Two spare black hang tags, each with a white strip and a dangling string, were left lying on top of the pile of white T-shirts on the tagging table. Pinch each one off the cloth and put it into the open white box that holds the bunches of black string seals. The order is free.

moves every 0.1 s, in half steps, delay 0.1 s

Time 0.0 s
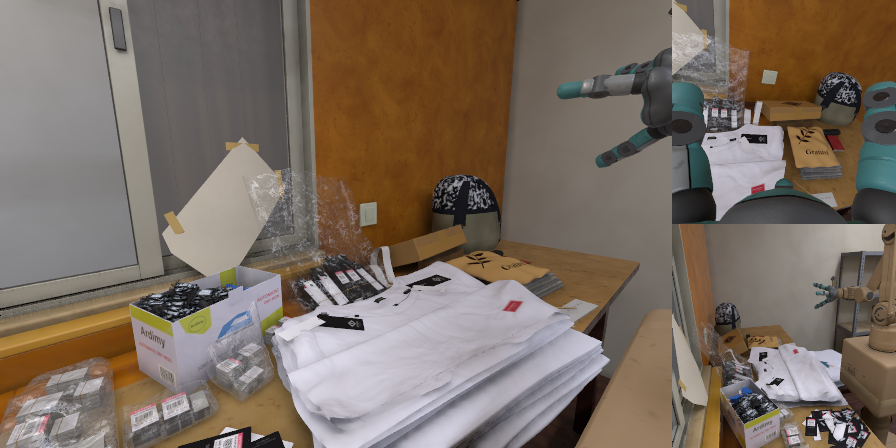C510 R604481369465507593591527532133t500420620i570540620m430540620e576403275

hold
R490504501499498494500t500504500i497498500m503498500
R475512505496496485500t500507500i494496500m506496500
R457522509491492477500t500510500i491495500m509495500
R444528512487490470500t500511499i491495499m509495499
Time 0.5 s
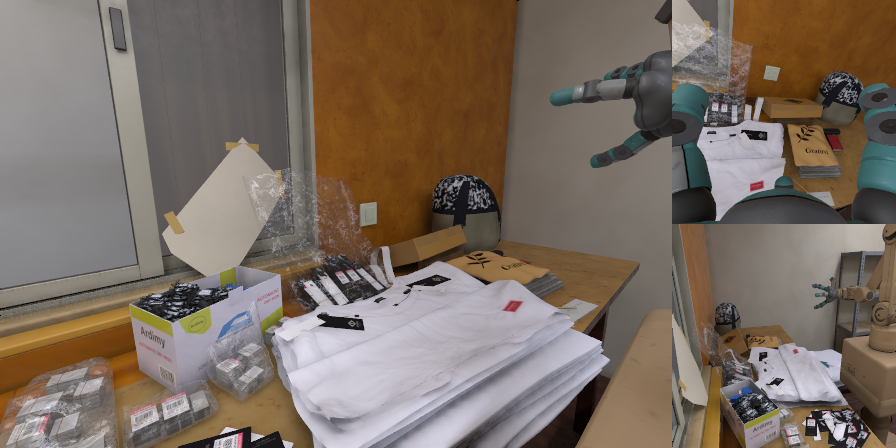C510 R601483370463511592592521534130t500425620i565537620m435537620e575403274

R438532511488488466500t500511499i491495499m509495499
R436534511488486466500t500511499i491495499m509495499
R438534513488484466500t500511500i491495500m509495500
R438534513488482466500t500511500i490494500m510494500
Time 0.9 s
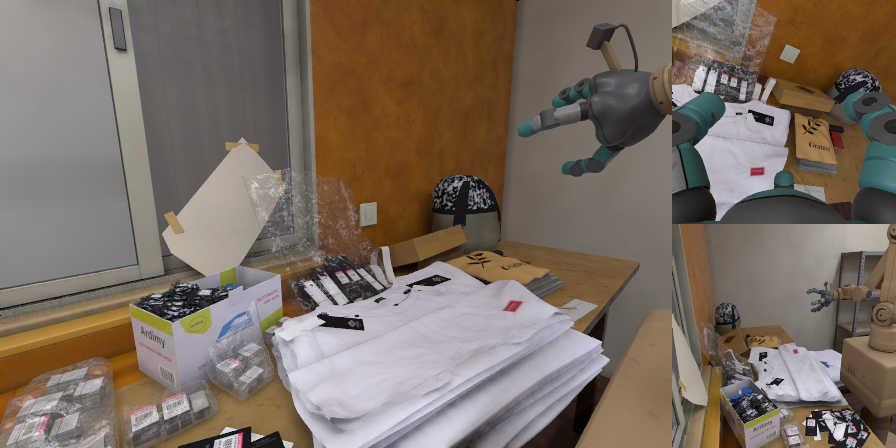C510 R588490372460529587591503541105t500438619i554531619m446531619e570403269

R436534513487482468500t500512500i489494500m511494500
R438534513487480468500t500504500i496498500m504498500
R438534513487478468500t500506499i493496499m507496499
R438536511487478470500t500501500i499499500m501499500
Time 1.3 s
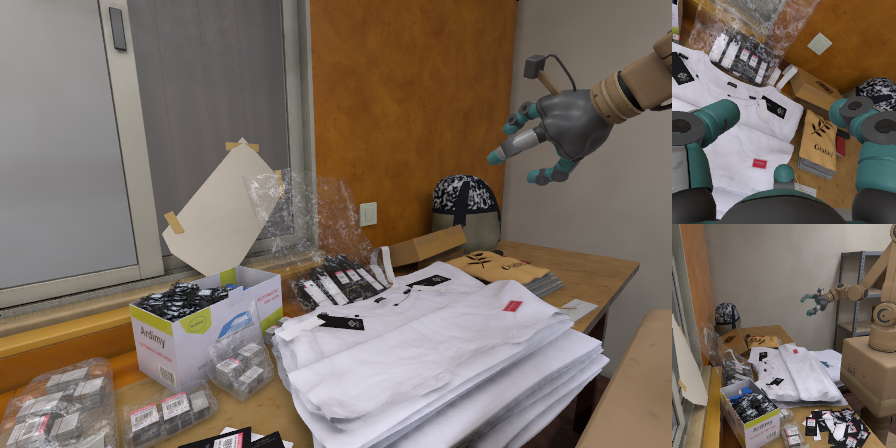C510 R575498375458546578583486554084t500448619i546526620m454526620e569403267

R438536511487478470500t500504500i496498500m504498500
R440536513489476473500t500505500i493496499m507496499
R440538513489474473500t500512498i485491497m515491497
R440538511487472474500t500500501i499500500m501500500
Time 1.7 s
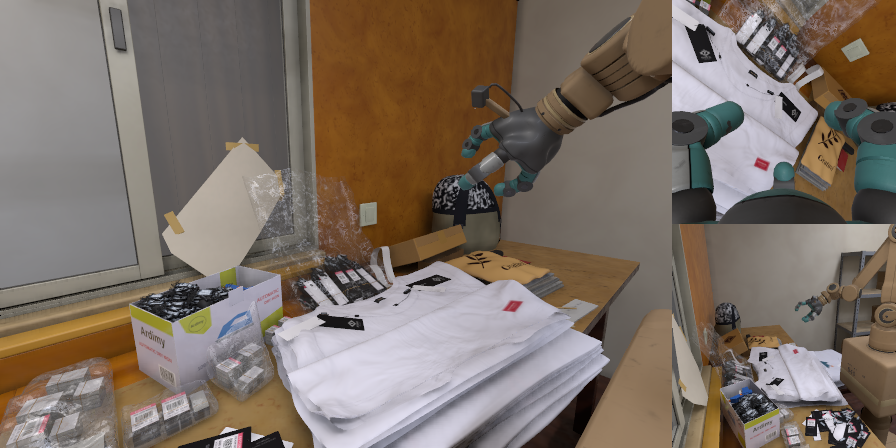C510 R562505378457561567569475568073t500453619i540523619m459523619e570403270

R438538511487472474500t500498501
R440538511489472477500
R440540511489472477500
R442542512488470479500
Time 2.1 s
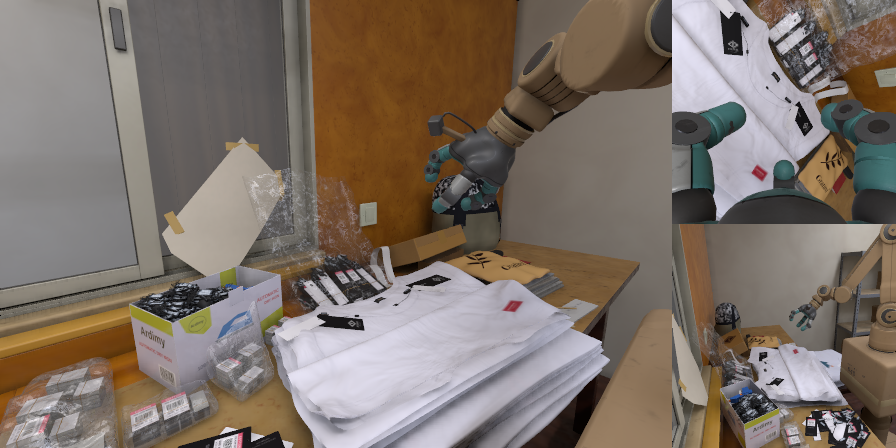C510 R549514381458574552549470582072t500453620i540523619m460523619e570403279

R442542512486468478500
R442542512486468480500
R442542512488468481500
R444544512488468483500
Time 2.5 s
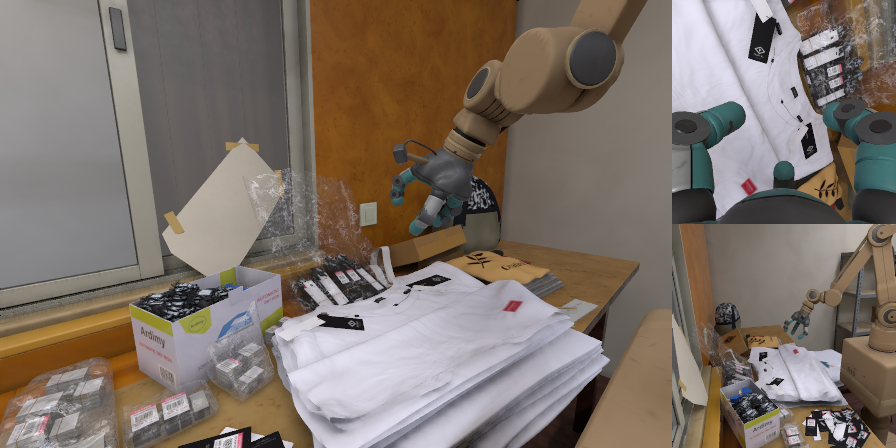C510 R536523383460585535524472593074t500453620i541524619m459524619e567406292

R445546510486468484500
R447548510485466486500
R449550508485466486500
R451552509485466486500
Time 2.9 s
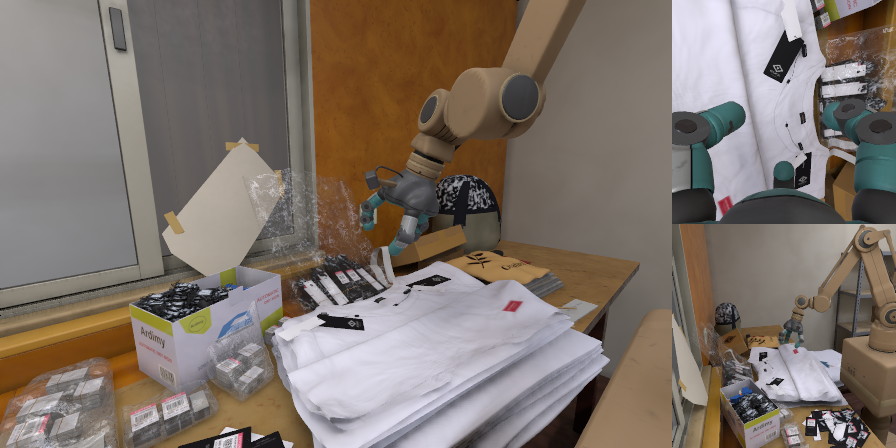C510 R525533385464592518498480598074t500453620i541524619m459524619e561411306

R451552509485466488500
R453556509485466490500
R455560507489474495500
R459562505
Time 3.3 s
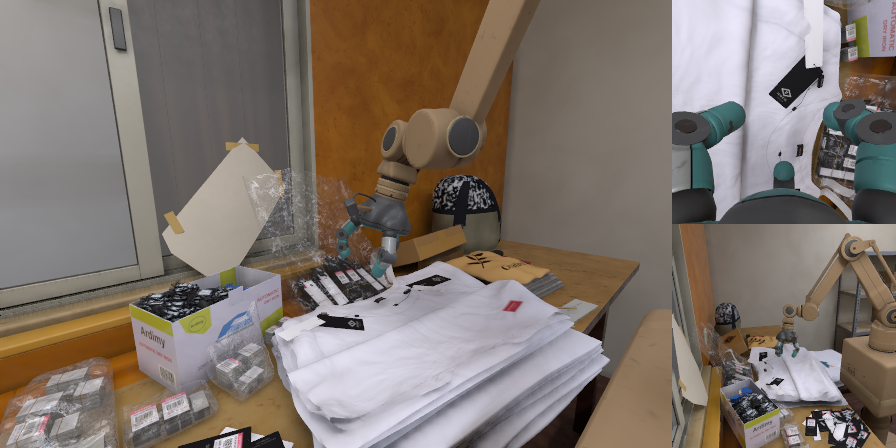C510 R515545387469595500473491596074t500453620i541524619m459524619e554420320

R470554501
R480544500500500500500
R488528499
hold
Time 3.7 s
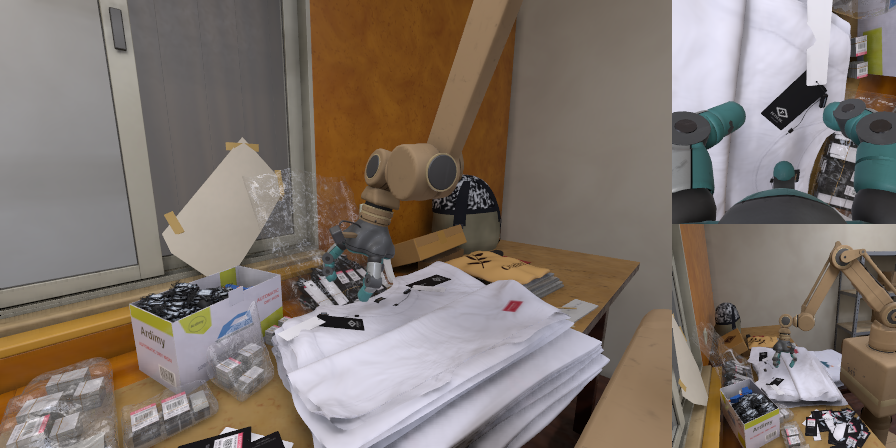C510 R509556387470595498470493595074t500453620i541524619m459524619e548429329

hold
R502498500
hold
R498502502t500502500i499499501m501499501
R489508505502500500500t500505500i496498501m504498501
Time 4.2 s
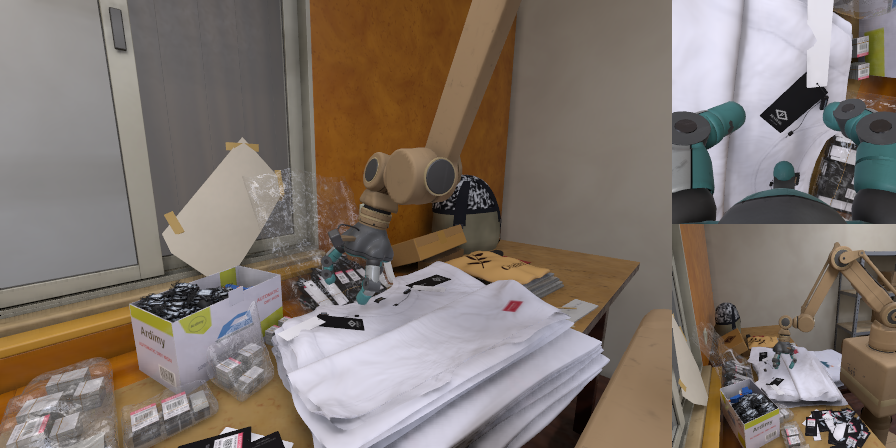C510 R508557387470595498470493595074t500453620i541524619m459524619e547430330

R479516508504500498500t500505500i496498500m504498500
R468526513504500498500t500504500i495497500m505497500
R462534514506500499500t500503499i496498499m504498499
R462538516506500499500t500506498i492495498m508495498
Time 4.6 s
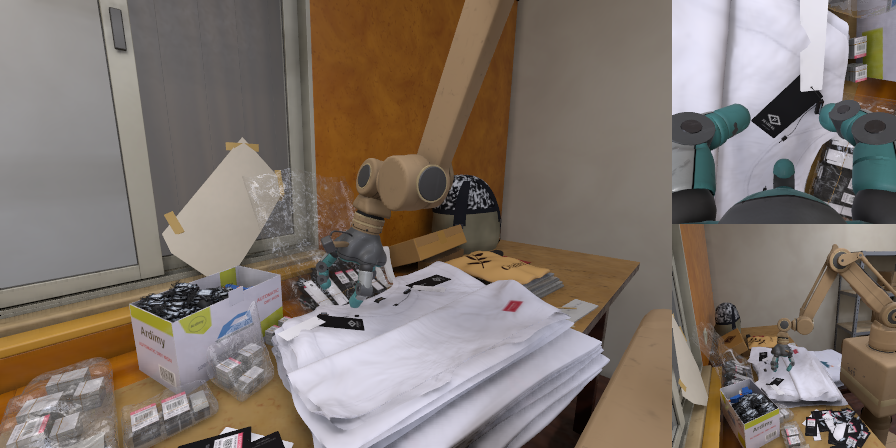C510 R504560389470596500470491595066t500458620i538522620m462522620e544433332

R466538514506500499500t500501500i499499500m501499500
R473538511
R479536510
R485532506
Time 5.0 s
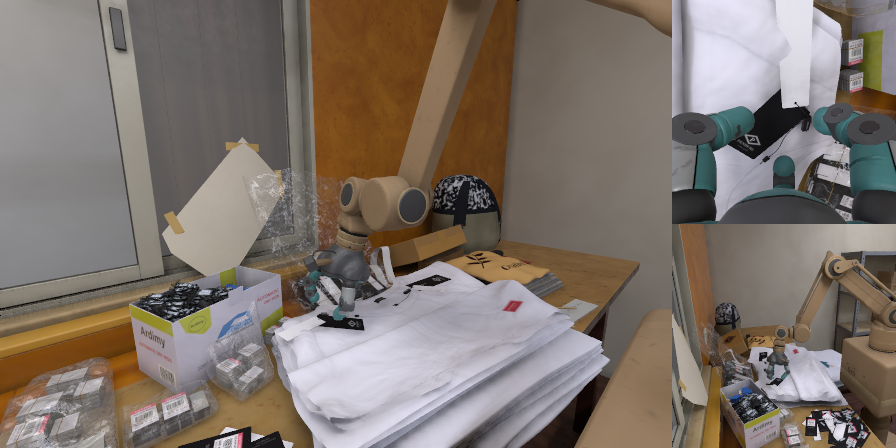C510 R497569392471596504470487595058t500460619i534520619m466520619e539440336

R492526503t500499500
R496518500
R500510500
hold
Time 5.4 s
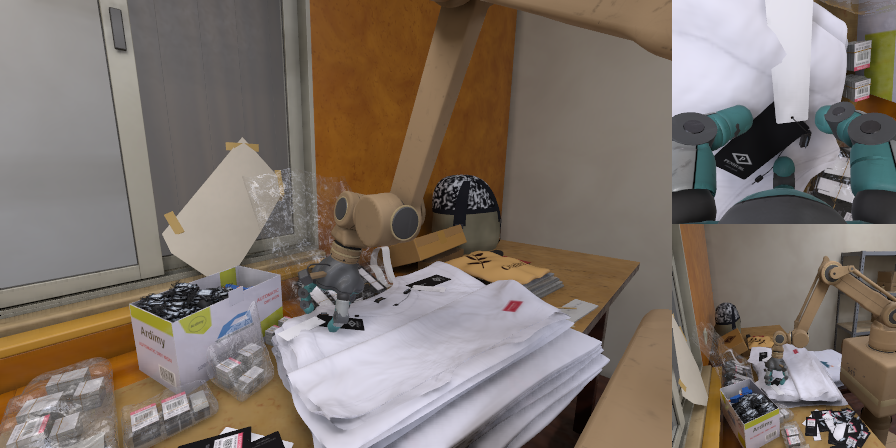C510 R495575393471596504470487595061t500459620i535520620m465520620e536445338

hold
hold
Ri499500500m501500500
Rt500504500i496498500m504498500
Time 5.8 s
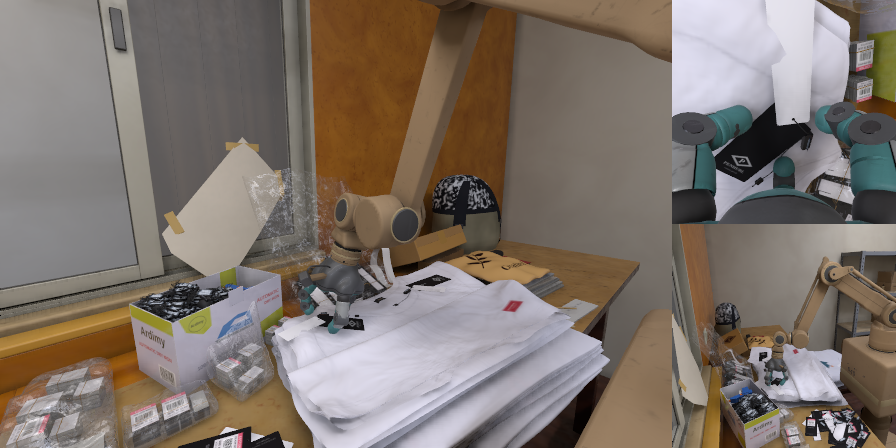C510 R495575393471596504470487595061t500459619i535520620m465520620e536446339

R500500500t500507500i493496500m507496500
Rt500510500i491495500m509495500
Rt500512500i490494500m510494500
Rt500512500i489494500m511494500
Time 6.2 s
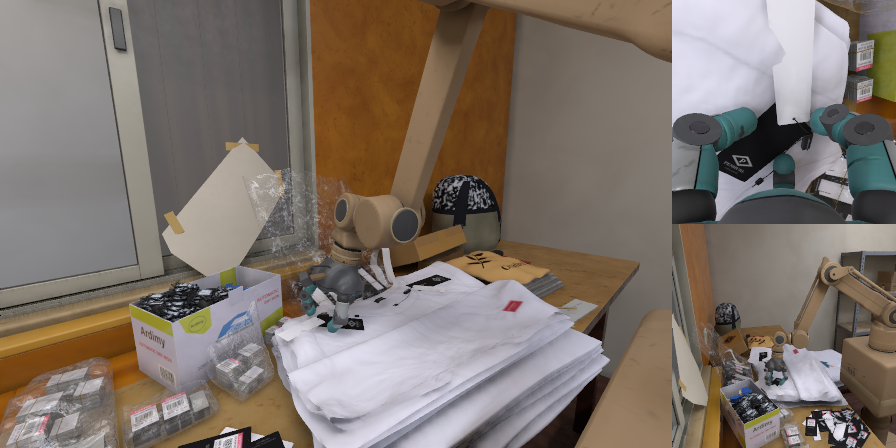C510 R495575393471596504470488595050t500465620i530518620m470518620e536446339

Rt500502500i497498499m503498499
Rt500504498i494497497m507496497
Rt500506497i494497497m508495496
hold
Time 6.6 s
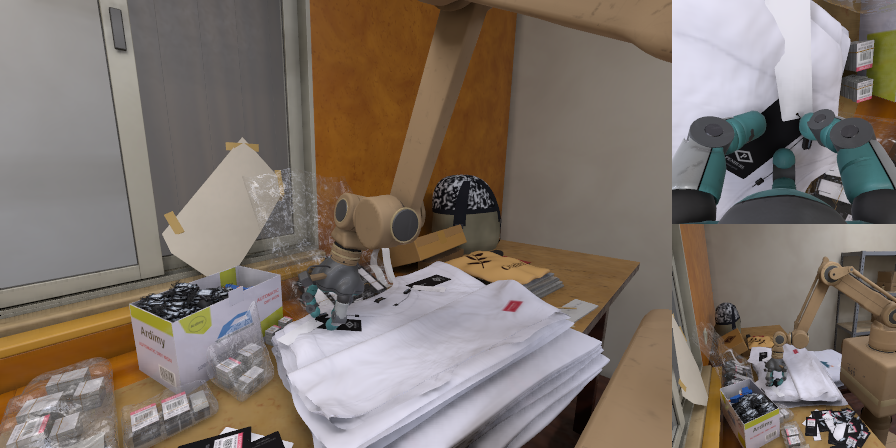C510 R495575393471596504470488595035t500471620i523513619m475514620e536446339

Rt500506498m507496497
hold
hold
R500502500
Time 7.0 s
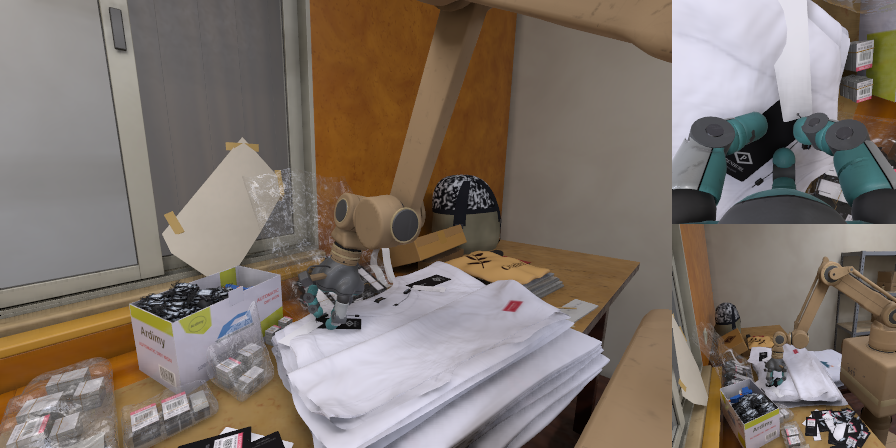C510 R495575393471596504470487595030t500473620i518510617m475514621e536446339

hold
hold
hold
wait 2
R500494500
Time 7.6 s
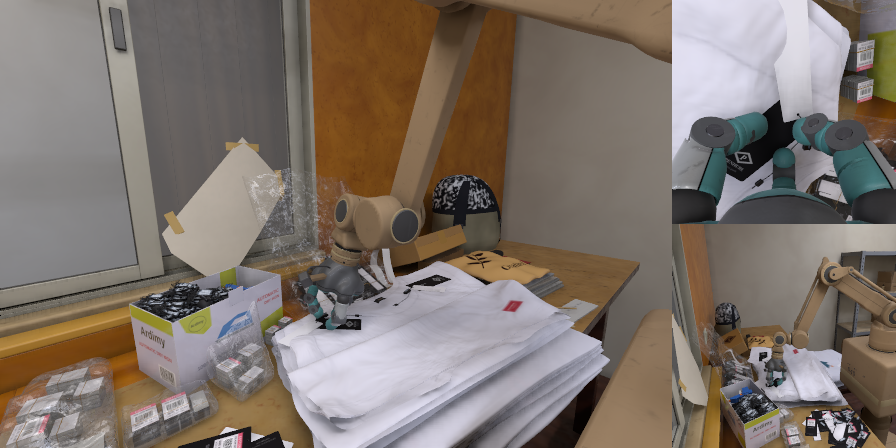C510 R495575393471596503470488595030t500473620i517510617m475514621e536446339

R500486498502500500500
R500476498504496504500
R500464500507490511500
R502454500512482517500
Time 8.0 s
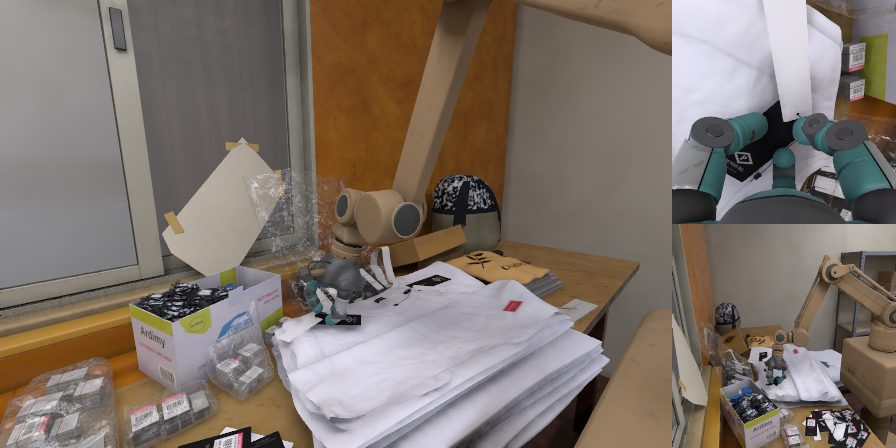C510 R495572393469595504469485594030t500473620i517510617m476514621e537444338

R502448500516478522500
R502448498516480522500
R500454500514482518500
R500470500511488511500
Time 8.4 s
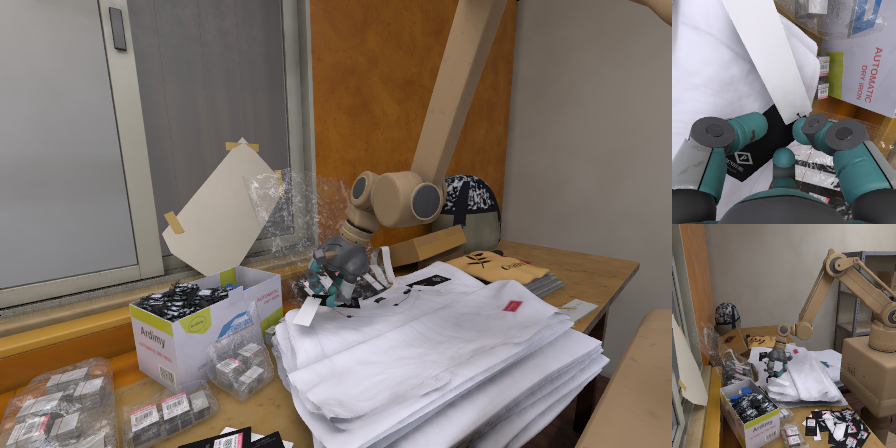C510 R495561393455589509459471586030t500473620i517510617m476514621e542437334

hold
hold
R500500500500500502500
hold
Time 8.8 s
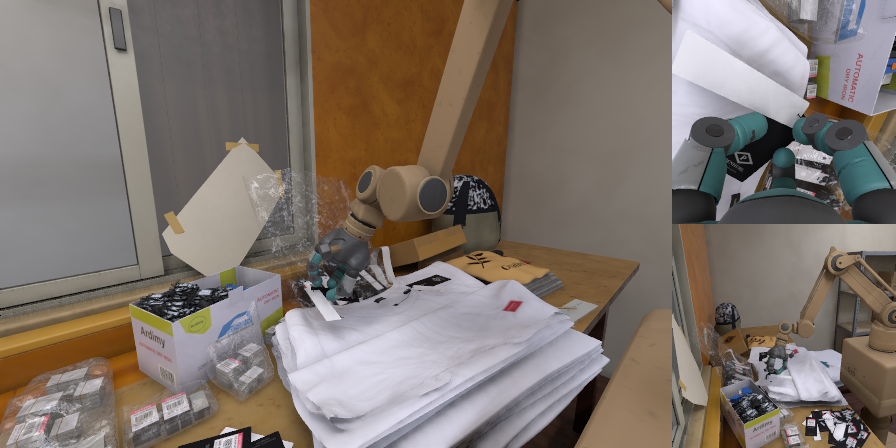C510 R495559393451587510457466584030t500473620i517510617m476514621e544435333

hold
hold
R500474500500502500500
R498446500500506500500
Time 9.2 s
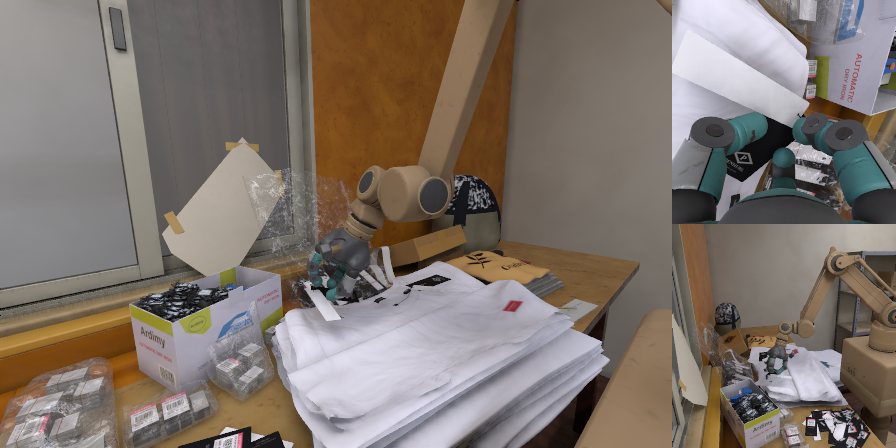C510 R495558393451586510457466584030t500473620i517510617m476514621e544435333

R494420499500516500500
R488406503502524500500
R479400508502528500500
R471400511502528502500
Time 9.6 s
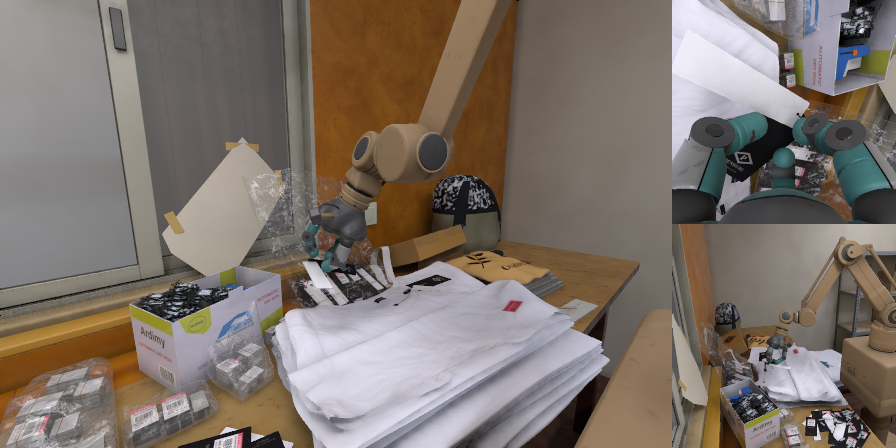C510 R493541394453587516468466588030t500473620i517510617m476514621e547424323

R456408517502530502500
R443418524504530504500
R428436530504530504500
R416452535504528504500
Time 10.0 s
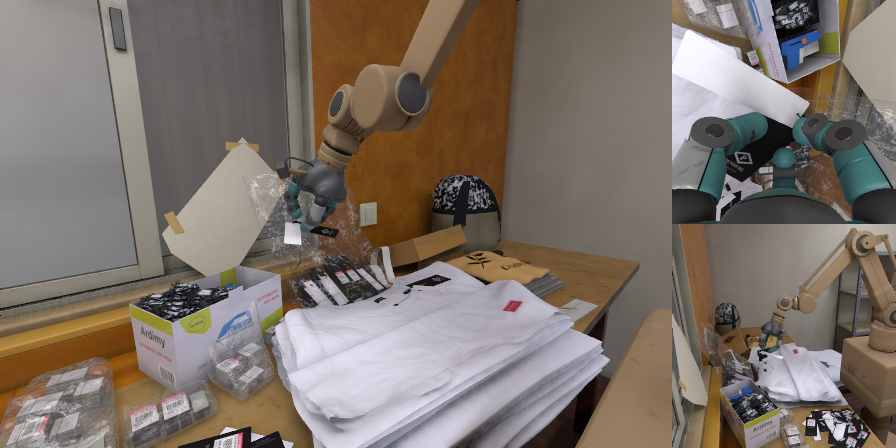C510 R484523398456586527487465593030t500473620i517510617m476514621e548416311

R407472538503528506500
R405486538505528507500
R407500538505528507500
R412508534503524506500
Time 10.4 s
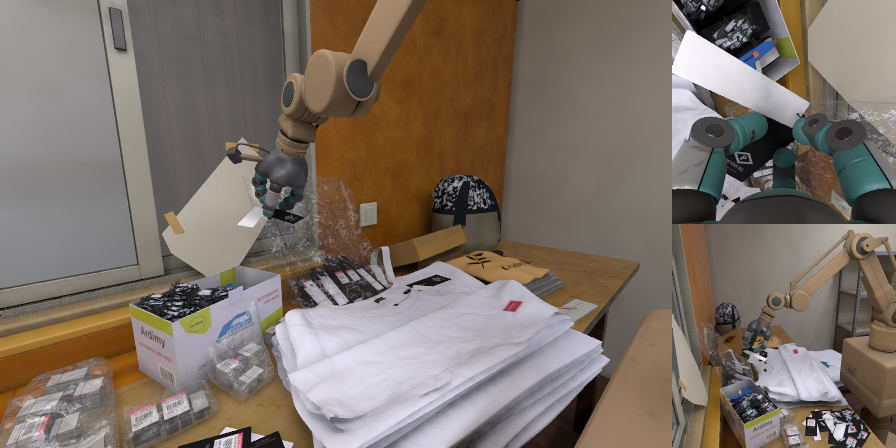C510 R465518406460584537508463593030t500473620i517510617m476514621e541419311

R424514530503516506500
R439514525502508504500
R458510517
R473508511
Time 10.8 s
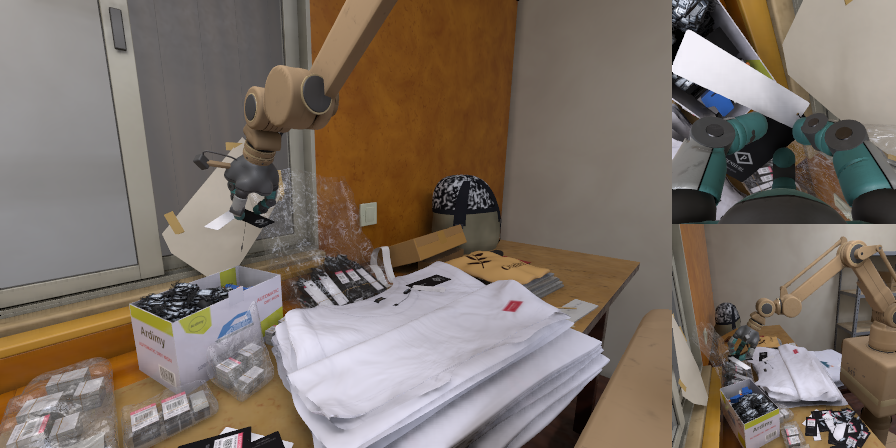C510 R450520412461582542518462591030t500473620i517510617m476514621e531426316

R485504504
R494500501502500500500
R500500500
hold
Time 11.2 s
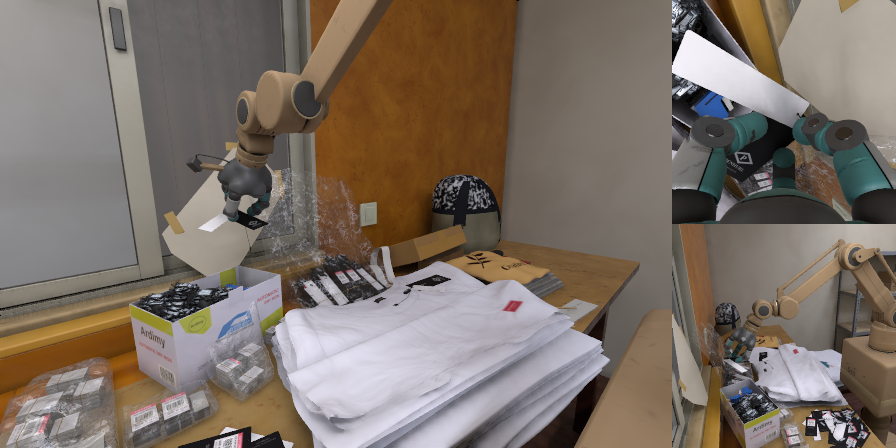C510 R447521413461582542518462591030t500473620i517510617m476514621e529429318

hold
hold
hold
hold
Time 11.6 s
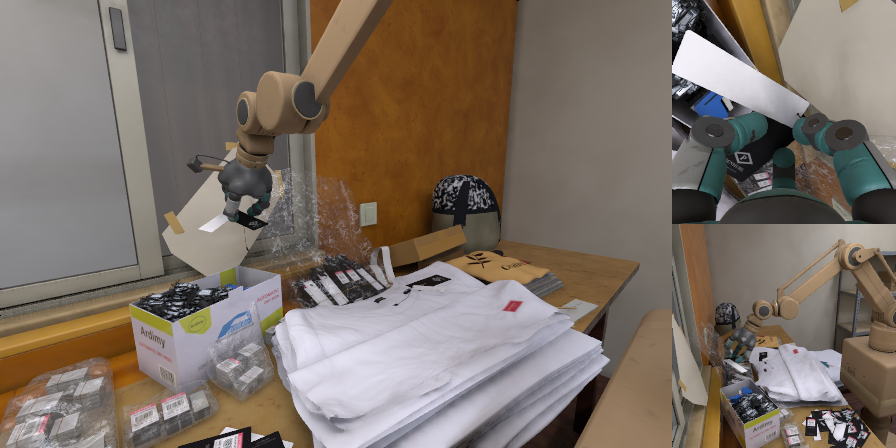C510 R447521413461582543518462590030t500473620i517510617m476514621e529429318

hold
hold
hold
hold
